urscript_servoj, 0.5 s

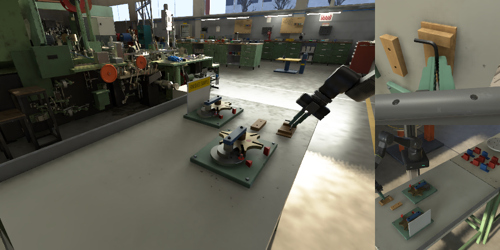R joints 50 66 54 -146 -68 -7, 616 -404 34, 36 37 -86, -76 -42 -50, 4. Torso joints 476. Base. Camera 171 309 376, 81 -40 -43, -45 -89 -1
servoj([0.8765, 1.1490, 0.9444, -2.5523, -1.1829, -0.1232])
rq_move(245)
set_torso([0.476])
set_base([0.000, 0.000, 0.0000])

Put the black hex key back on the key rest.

servoj([0.8738, 1.1611, 0.9402, -2.5570, -1.1775, -0.1202])
rq_move(255)
